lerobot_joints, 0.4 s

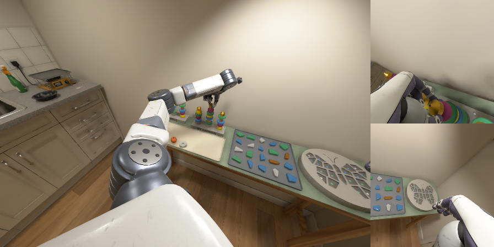R joints 117 15 -78 101 -98 101 -96, 478 31 423, 0 0 -100, 100 0 0, 96, tips 15 -12 123, 21 106 124, 4 106 125, -13 107 122, -28 104 102. L joints 67 67 -56 81 41 -105 91, 542 596 202, 0 0 -100, -2 -100 0, 13, tips 13 -27 124, 17 -64 126, 7 -45 69, -10 -42 62, -22 -40 56. Torso joints 686. Base. Head 63 40. Camera 90 76 608, 35 68 -64, 89 -46 0
{"right_j1.pos": 116.6, "right_j2.pos": 15.1, "right_j3.pos": -77.8, "right_j4.pos": 101.0, "right_j5.pos": -98.2, "right_j6.pos": 101.1, "right_j7.pos": -96.0, "right_grip.pos": 100, "right_thumb_x.pos": 14.9, "right_thumb_y.pos": -12.0, "right_thumb_z.pos": 123.1, "right_index_x.pos": 21.1, "right_index_y.pos": 105.6, "right_index_z.pos": 124.2, "right_middle_x.pos": 3.9, "right_middle_y.pos": 106.3, "right_middle_z.pos": 125.3, "right_ring_x.pos": -12.5, "right_ring_y.pos": 106.7, "right_ring_z.pos": 121.6, "right_little_x.pos": -28.1, "right_little_y.pos": 104.4, "right_little_z.pos": 102.2, "left_j1.pos": 67.3, "left_j2.pos": 66.8, "left_j3.pos": -56.1, "left_j4.pos": 81.1, "left_j5.pos": 41.5, "left_j6.pos": -104.6, "left_j7.pos": 90.8, "left_grip.pos": 14, "left_thumb_x.pos": 13.4, "left_thumb_y.pos": -26.6, "left_thumb_z.pos": 123.9, "left_index_x.pos": 16.7, "left_index_y.pos": -64.4, "left_index_z.pos": 125.9, "left_middle_x.pos": 6.7, "left_middle_y.pos": -44.8, "left_middle_z.pos": 69.2, "left_ring_x.pos": -9.9, "left_ring_y.pos": -42.1, "left_ring_z.pos": 61.6, "left_little_x.pos": -21.7, "left_little_y.pos": -40.5, "left_little_z.pos": 55.6, "t1.pos": 686.3, "forward.pos": 0.0, "left.pos": 0.0, "turn_left.pos": 0.0, "pan.pos": 62.7, "tilt.pos": 39.8}

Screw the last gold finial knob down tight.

{"right_j1.pos": 116.7, "right_j2.pos": 15.1, "right_j3.pos": -77.8, "right_j4.pos": 101.0, "right_j5.pos": -98.1, "right_j6.pos": 101.1, "right_j7.pos": -96.0, "right_grip.pos": 100, "right_thumb_x.pos": 14.9, "right_thumb_y.pos": -12.0, "right_thumb_z.pos": 123.1, "right_index_x.pos": 21.1, "right_index_y.pos": 105.6, "right_index_z.pos": 124.3, "right_middle_x.pos": 3.9, "right_middle_y.pos": 106.3, "right_middle_z.pos": 125.3, "right_ring_x.pos": -12.6, "right_ring_y.pos": 106.7, "right_ring_z.pos": 121.6, "right_little_x.pos": -28.1, "right_little_y.pos": 104.3, "right_little_z.pos": 102.2, "left_j1.pos": 67.3, "left_j2.pos": 66.9, "left_j3.pos": -56.1, "left_j4.pos": 81.2, "left_j5.pos": 41.6, "left_j6.pos": -104.6, "left_j7.pos": 90.7, "left_grip.pos": 0, "left_thumb_x.pos": 8.2, "left_thumb_y.pos": -46.6, "left_thumb_z.pos": 121.1, "left_index_x.pos": 23.0, "left_index_y.pos": -46.1, "left_index_z.pos": 121.0, "left_middle_x.pos": 6.6, "left_middle_y.pos": -44.8, "left_middle_z.pos": 69.3, "left_ring_x.pos": -9.9, "left_ring_y.pos": -42.1, "left_ring_z.pos": 61.7, "left_little_x.pos": -21.1, "left_little_y.pos": -40.6, "left_little_z.pos": 54.8, "t1.pos": 686.3, "forward.pos": -0.1, "left.pos": -0.2, "turn_left.pos": 0.0, "pan.pos": 62.6, "tilt.pos": 39.7}
